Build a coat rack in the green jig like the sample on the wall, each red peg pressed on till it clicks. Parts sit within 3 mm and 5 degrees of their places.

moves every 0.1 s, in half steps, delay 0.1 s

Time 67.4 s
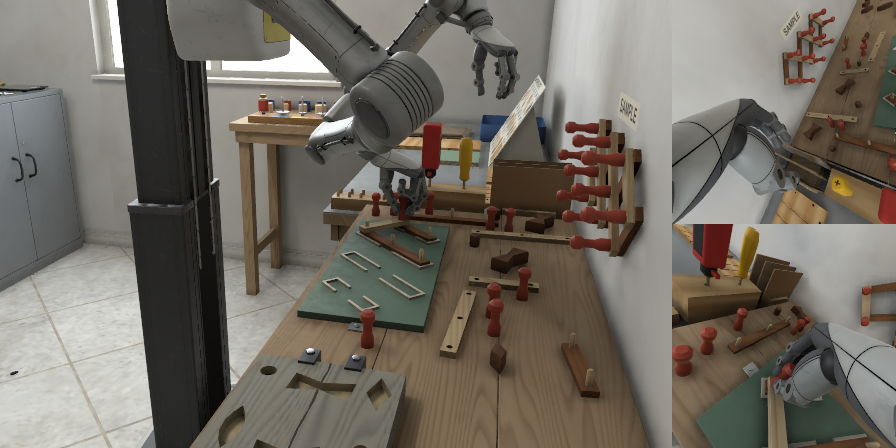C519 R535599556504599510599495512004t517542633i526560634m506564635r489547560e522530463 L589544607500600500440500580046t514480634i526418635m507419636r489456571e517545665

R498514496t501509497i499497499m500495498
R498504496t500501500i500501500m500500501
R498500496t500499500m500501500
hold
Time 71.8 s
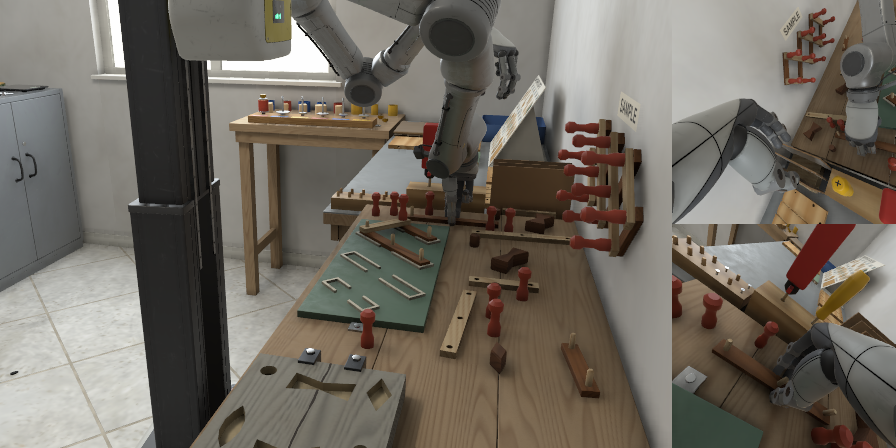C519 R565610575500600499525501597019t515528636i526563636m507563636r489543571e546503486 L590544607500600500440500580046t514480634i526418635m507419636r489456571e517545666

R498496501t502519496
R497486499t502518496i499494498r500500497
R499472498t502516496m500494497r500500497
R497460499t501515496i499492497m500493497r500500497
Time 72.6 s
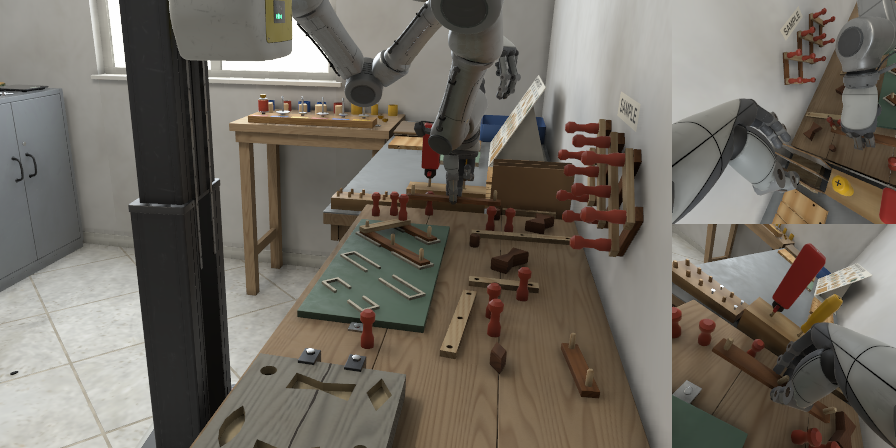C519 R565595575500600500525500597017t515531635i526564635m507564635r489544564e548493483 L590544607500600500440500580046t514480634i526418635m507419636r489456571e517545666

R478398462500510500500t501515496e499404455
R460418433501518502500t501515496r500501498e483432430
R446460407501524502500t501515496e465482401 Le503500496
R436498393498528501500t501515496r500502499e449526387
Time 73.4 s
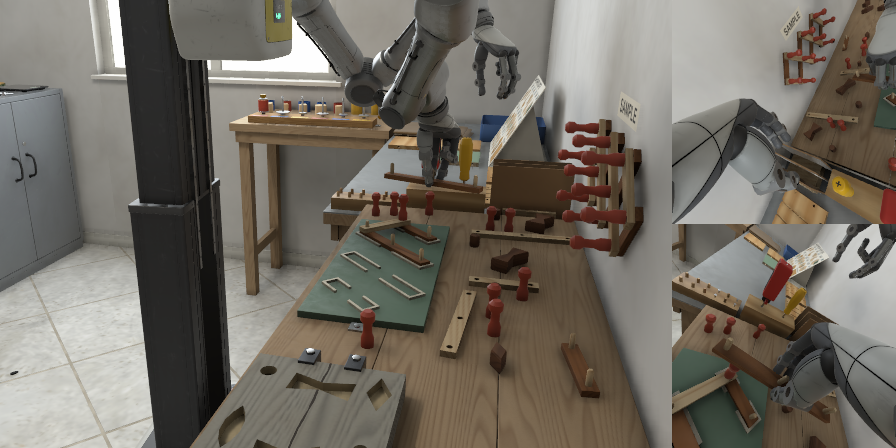C519 R549579545500600501553499585017t515530635i526564635m507564635r489547560e534483448 L590544607500600500440500580046t514480634i526418635m507419636r489456571e517545665

R435538392498534501500t501515496e398544411
R436538393498532501500t501515496e391538420
R437538395500530500500t501515496e389526428
R441538398500528500500t501515496
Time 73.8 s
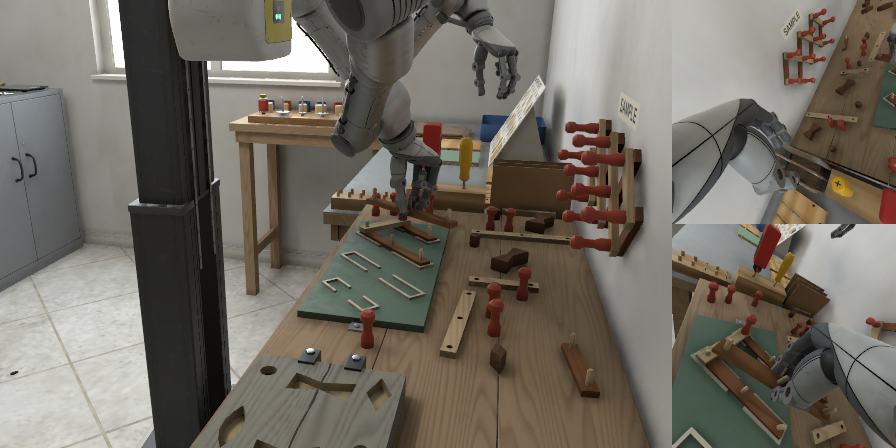C519 R534588519500600500573500568017t515530635i526564635m507564635r489547560e512494428 L590544607500600500440500580046t514480634i526418635m507419636r489456571e517546665

R447538408498524501500t501515496
R453536421498520501500t501515496
R462536437500514500500t501515496
R470534452500510500500t501515496e454508486
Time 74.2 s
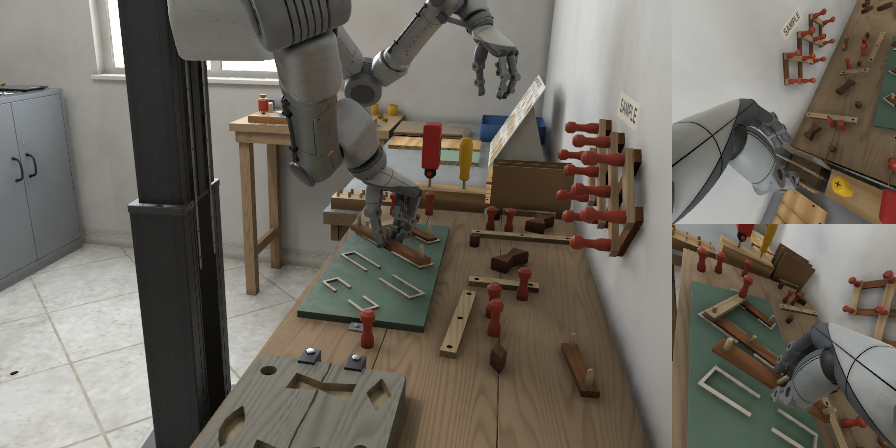C519 R524596500500600500584500554017t515530635i526564635m507564635r489547560e489496416 L590544607500600500440500580046t514480634i526418635m507419636r489456571e517546665

R482530471t501515496e479508495
R490526485t501515496e492512502
R495514496t501515496
R496504500500502500500t501515496
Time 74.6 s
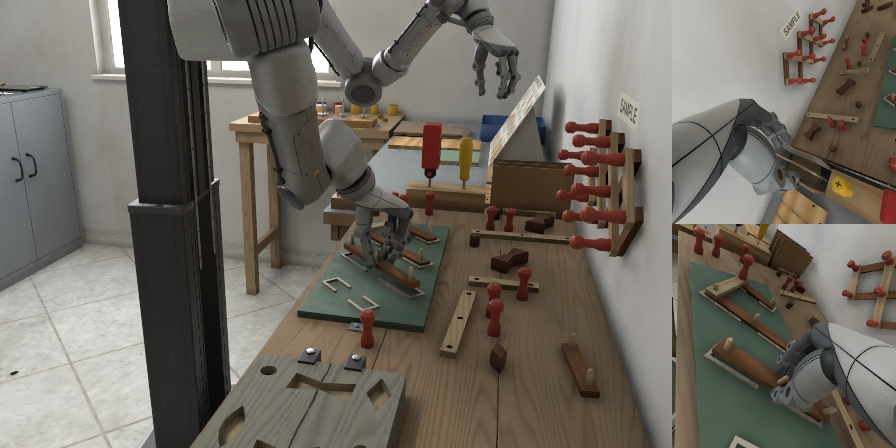C519 R521602494500600500586500552017t515530635i526564635m507564635r489547560e482498414 L590544607500600500440500580046t514480634i526418635m507419636r489456571e517546665

Rt500515496
Rt500515496
Rt500515496i498492498
Rt500515496
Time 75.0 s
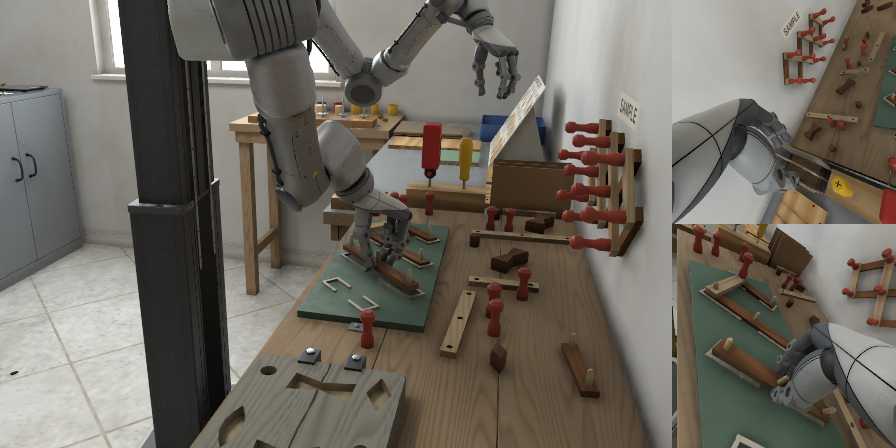C519 R520603494500600500586500551017t515530635i526564635m507564635r489547560e482499414 L590544607500600500440500580046t514480634i526418635m507419636r489456571e517546665

R501498502t500515496
R500498504t500515496
Rt500515496
Rt500515496
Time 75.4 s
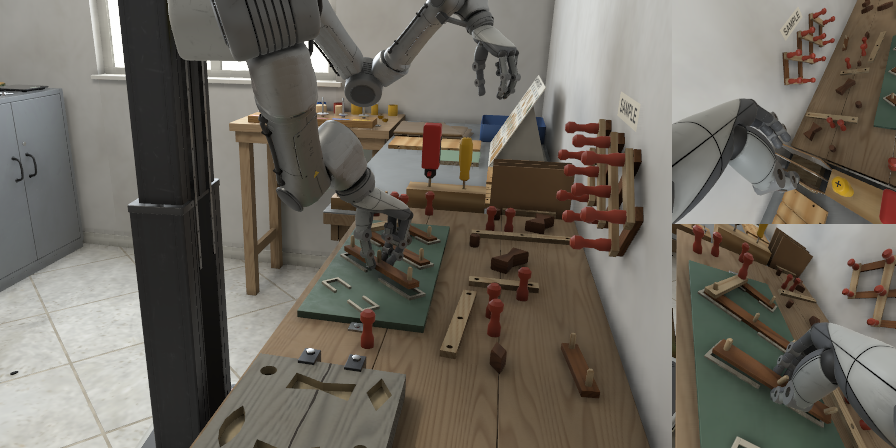C519 R520603494500600500586500551017t515530635i526564636m507564635r489547560e482499414 L590544607500600500440500580046t514480634i526418635m507419636r489456571e517546665

Rt500515496
Rt500515496
R500500500502498499500t500515496
R502500499504498498500t500515496
R503502501505498497500t500515496
R502504499t500515496
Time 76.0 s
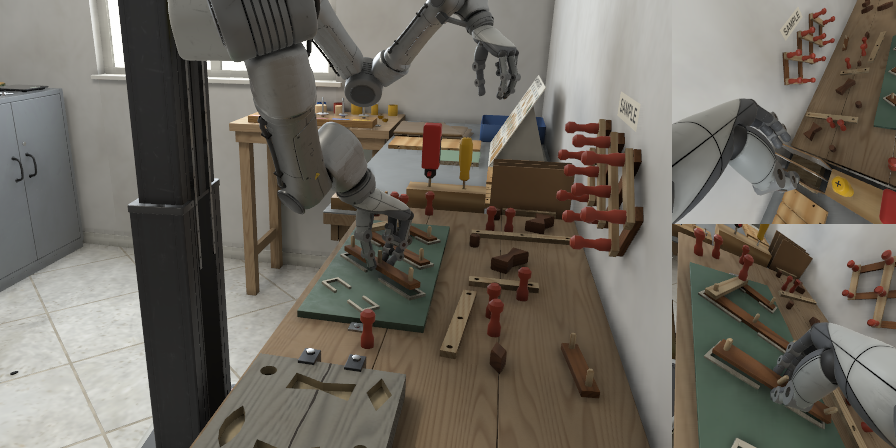C519 R521603494501600502585498552017t515530635i526564636m507564635r489547560e481499414 L590544607500600500440500580046t514480634i526418635m507419636r489456571e517546665

R500506500t500515496
R501508502t500515496
R501508502t500515496
R498506501t500515496
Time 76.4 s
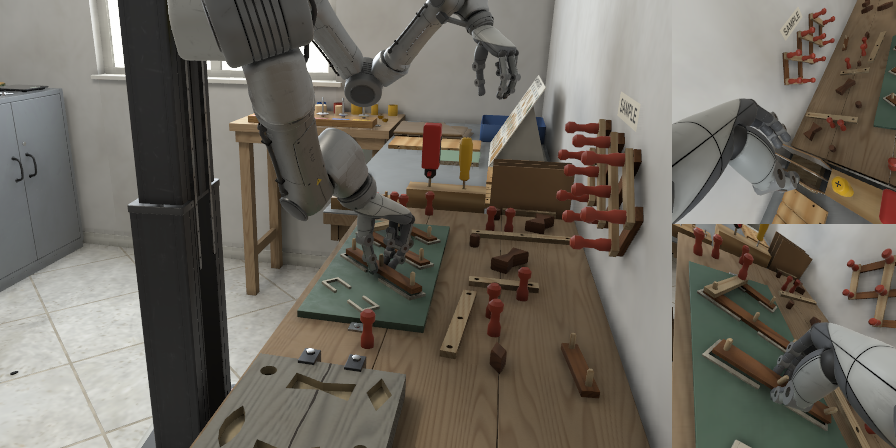C519 R522605494501600503585497552017t515530635i526564636m507564635r489547560e480501414 L590544607500600500440500580046t514480634i526418635m507419636r489456571e517546665

R496504500t500515496
R494504501t499515496
R494504501t499515496
R492504502t499515496
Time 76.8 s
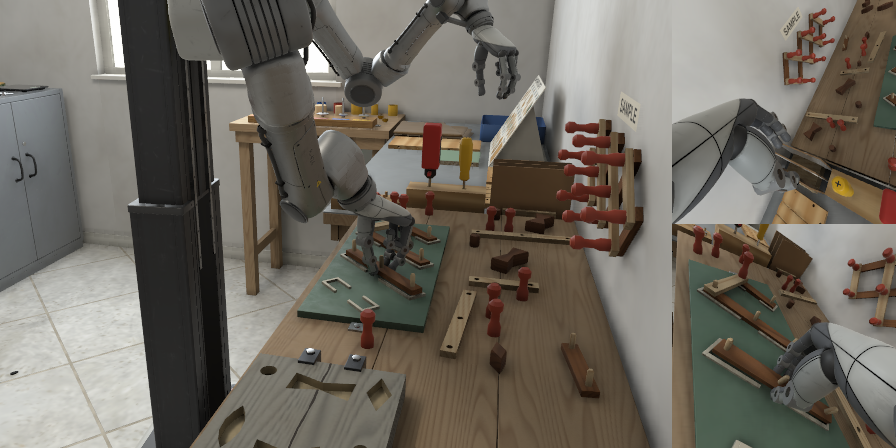C519 R521606494501600503585497552017t515530635i526564636m507564635r489547560e480501414 L590544607500600500440500580046t514480634i526418635m507419636r489456571e517546665

R492504502t499515496
R495502503t499515496
Rt499515496
R498500501t499515496
R500500500t499515496
Rt499515496
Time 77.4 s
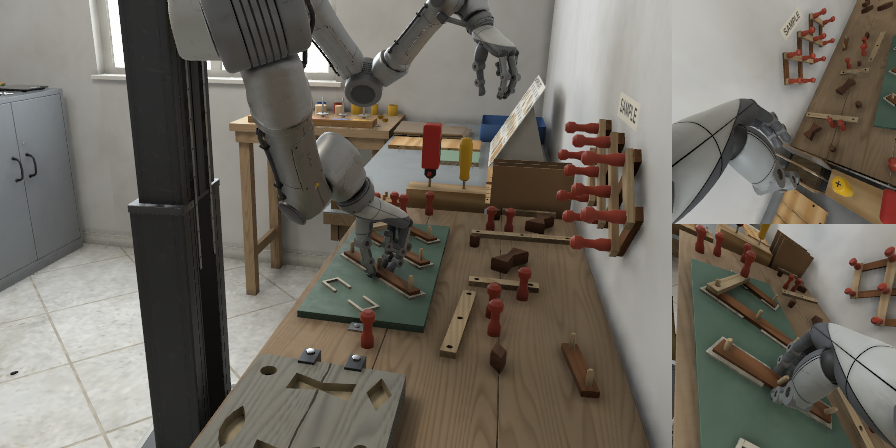C519 R521606495501600503585497552017t515530635i526564636m507564635r489547560e480502414 L590544607500600500440500580046t514480634i526418635m507419636r489456571e517546665

R500500500t499515496
Rt499515497
Rt499515497
Rt499508499i499496499m500497499
R500502500t500500499i500501500m500500501
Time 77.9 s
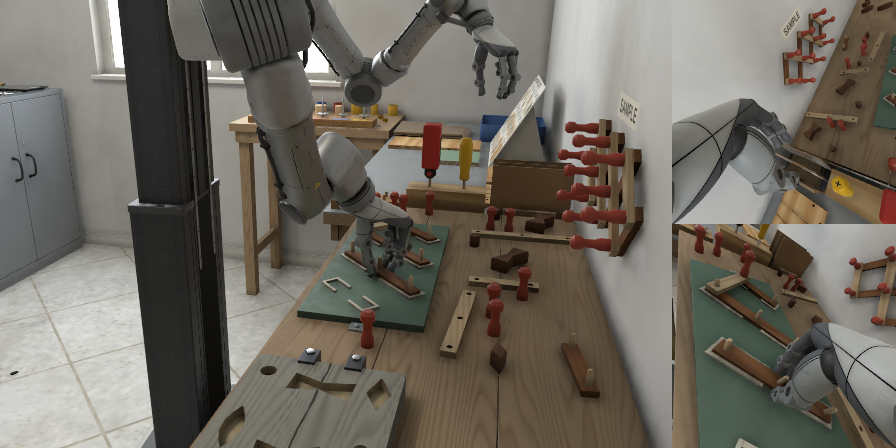C519 R521606494501600503585498552017t515530635i526564636m507564635r489547560e480502414 L590544607500600500440500580046t514480634i526418635m507419636r489456571e517546665

Rm500501500
Rt500499500
R498502501t500499500i500501500m500501499
Rt500498500
